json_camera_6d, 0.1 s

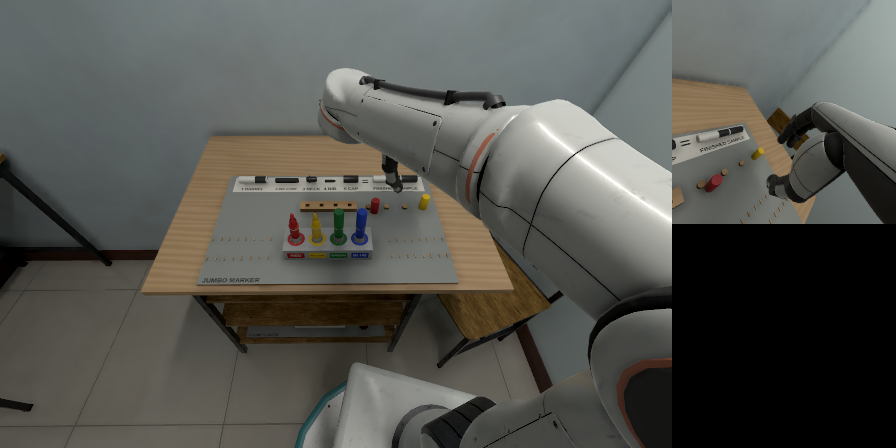R 172 -109 655, 21 56 80, 82 -55 17, 65, tips 21 25 176, 34 109 178, 9 114 178, -14 57 94, -30 55 85. Camera 1435, 0 -63 -78
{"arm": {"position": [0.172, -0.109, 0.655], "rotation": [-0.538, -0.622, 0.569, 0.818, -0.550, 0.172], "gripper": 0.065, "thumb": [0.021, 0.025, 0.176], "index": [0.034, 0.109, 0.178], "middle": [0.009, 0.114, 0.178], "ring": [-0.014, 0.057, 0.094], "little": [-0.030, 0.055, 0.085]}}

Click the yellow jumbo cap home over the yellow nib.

{"arm": {"position": [0.204, -0.107, 0.696], "rotation": [-0.548, -0.617, 0.565, 0.825, -0.510, 0.244], "gripper": 0.048, "thumb": [0.021, 0.033, 0.176], "index": [0.034, 0.097, 0.178], "middle": [0.009, 0.102, 0.178], "ring": [-0.014, 0.057, 0.094], "little": [-0.030, 0.055, 0.084]}}
